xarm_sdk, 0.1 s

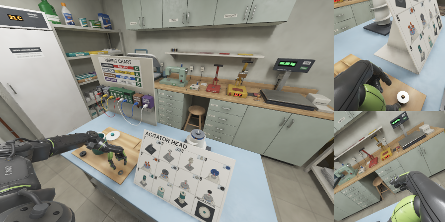R 442 -364 470, 40 83 -38, 90 -44 -4, 96, tips 15 -12 123, 21 106 124, 4 106 125, -13 107 122, -28 104 102. L 336 438 49, -34 -43 -84, -77 63 -1, 25, tips 15 -19 125, 15 -75 126, 7 -43 74, -10 -41 66, -21 -39 59. Base. Camera 103 37 650, 77 35 -53, 41 -91 0
right.set_servo_cartesian([441.7, -364.4, 470.1, -174.0, -67.3, 58.1])
right.set_gripper_position(850)
right.move_thumb(14.9, -12.0, 123.1)
right.move_index(21.1, 105.6, 124.2)
right.move_middle(3.9, 106.3, 125.3)
right.move_ring(-12.5, 106.7, 121.6)
right.move_little(-28.1, 104.4, 102.2)
left.set_servo_cartesian([335.7, 438.3, 49.4, -179.3, -32.8, -129.7])
left.set_gripper_position(219)
left.move_thumb(14.9, -19.2, 124.8)
left.move_index(15.2, -74.5, 125.9)
left.move_middle(6.5, -43.2, 73.9)
left.move_ring(-9.8, -40.7, 65.6)
left.move_little(-21.1, -39.1, 59.4)
base.move(0.0, 0.0, 0.0)

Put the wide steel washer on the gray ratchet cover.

right.set_servo_cartesian([441.1, -364.6, 470.3, -174.1, -67.3, 58.2])
left.set_servo_cartesian([319.4, 424.4, 36.6, -179.3, -32.8, -129.7])
left.move_thumb(14.9, -19.0, 124.8)
left.move_index(15.1, -74.3, 125.9)
left.move_middle(5.8, -43.1, 73.7)
left.move_ring(-9.9, -41.1, 65.2)
left.move_little(-21.3, -39.6, 59.0)
